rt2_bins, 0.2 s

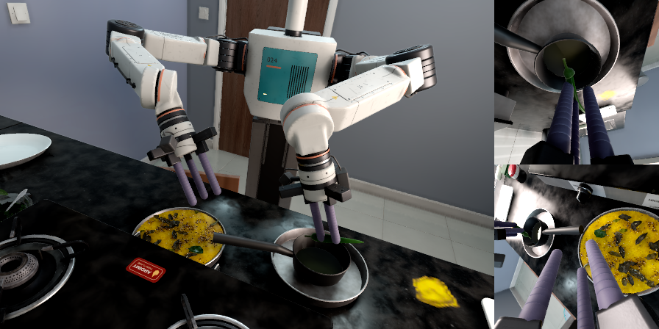R 742 -129 133, 37 53 -77, 81 -58 -1, 46. L 758 143 98, 14 37 -92, -90 44 5, 20. Camera 1270 9 518, -87 -9 -49, -15 98 10

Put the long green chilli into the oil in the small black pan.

0 128 128 128 128 128 128 153 128 128 128 128 128 128 217
